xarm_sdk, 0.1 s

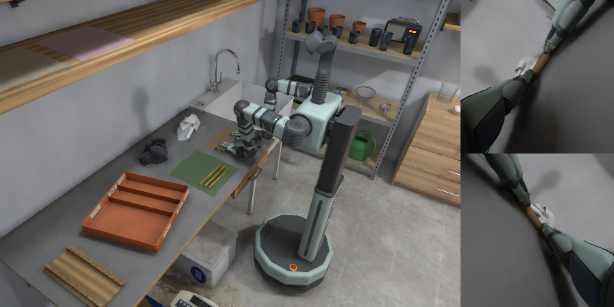R 491 -62 816, 44 9 -90, 88 18 45, 25, tips 47 87 63, 22 121 80, 4 129 85, -15 123 81. L 489 74 818, 42 -8 -90, -89 19 -43, 25, tips 46 -87 62, 22 -121 81, 4 -129 86, -15 -122 81. Base. Camera -305 1377 2039, 41 -67 -62, -84 -54 3
right.set_servo_cartesian([491.2, -62.0, 816.3, 153.5, 0.1, 101.6])
right.set_gripper_position(267)
right.move_thumb(46.6, 86.9, 62.6)
right.move_index(22.4, 121.2, 80.3)
right.move_middle(3.6, 128.5, 85.4)
right.move_ring(-15.3, 122.6, 81.0)
left.set_servo_cartesian([488.5, 73.6, 817.5, -154.8, 0.3, -101.7])
left.set_gripper_position(262)
left.move_thumb(46.3, -87.2, 62.3)
left.move_index(22.4, -120.6, 81.0)
left.move_middle(3.7, -128.7, 85.5)
left.move_ring(-14.8, -121.8, 81.0)
base.move(0.0, 0.0, 0.0)

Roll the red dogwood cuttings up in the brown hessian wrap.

right.set_servo_cartesian([500.4, -61.8, 814.6, 153.6, 0.1, 101.6])
right.set_gripper_position(266)
right.move_index(22.4, 120.0, 81.8)
right.move_middle(3.6, 128.8, 86.0)
right.move_ring(-15.3, 121.3, 81.4)
left.set_servo_cartesian([496.7, 74.1, 816.8, -155.0, 0.2, -101.7])
left.set_gripper_position(260)
left.move_thumb(46.9, -87.1, 62.3)
left.move_index(22.5, -119.5, 82.2)
left.move_middle(3.7, -127.6, 86.7)
left.move_ring(-14.7, -121.0, 82.3)
base.move(0.0, 0.1, 0.0)
